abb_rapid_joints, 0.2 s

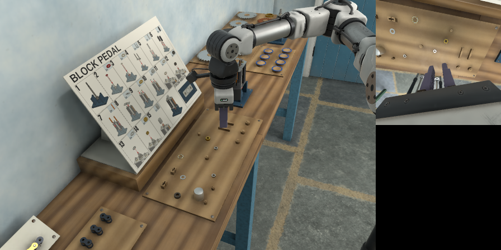R joints 70 90 -88 128 91 -92 35, 616 -43 102, 0 0 -100, 40 -92 1, 20. Torso joints 687. Camera 354 624 643, 39 -69 -61, -89 -45 -7
MoveAbsJ [70.5,90.5,-87.9,128.3,91.4,-91.5,34.6], vmax, fine, tool0;
g_MoveTo 19.8;
Set_torso [687.4];

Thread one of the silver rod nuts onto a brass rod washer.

MoveAbsJ [63.7,90.0,-89.4,130.3,90.1,-90.6,25.3], vmax, fine, tool0;
Set_torso [683.7];
